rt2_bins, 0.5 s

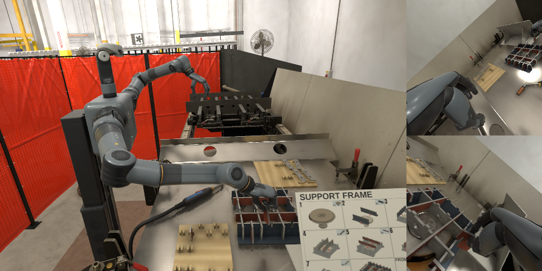R 632 -475 164, 17 -1 -99, 99 -3 17, 0, tips 22 41 121, 25 59 124, 6 44 74, -13 40 66. L 515 240 485, 0 -1 -100, -92 39 0, 45, tips 17 -16 123, 26 -78 125, 6 -77 125, -15 -78 121. Base. Camera 315 -1128 714, 14 93 -34, 98 -17 -5

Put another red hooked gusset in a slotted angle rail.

0 143 122 115 129 126 94 254 128 128 128 128 128 128 128 128 128 128 128 128 128 128 128 128 128 128 136 128 128 128 128 128 128 128 128 128 128 128 128 128 128 128
